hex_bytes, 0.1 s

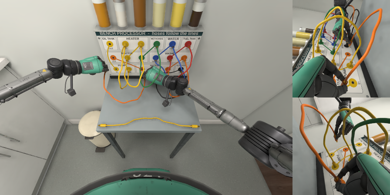R -4 487 504, -38 61 70, -81 -58 7, 1, tips 13 36 124, 16 58 126, 7 45 63, -10 43 56, -22 41 52. L -219 437 503, 16 70 70, -97 25 -3, 2, tips 13 -35 125, 16 -58 127, 6 -45 63, -10 -43 57, -22 -41 51. Base. Head 0 50. Camera 578, 0 80 59, 100 0 0

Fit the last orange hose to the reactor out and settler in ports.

7E782583D8038197FFFFF8008008008008008008008008008008008008008008007B579D808800800800FFF800800800800800800800800800800800800800800800800800800800800
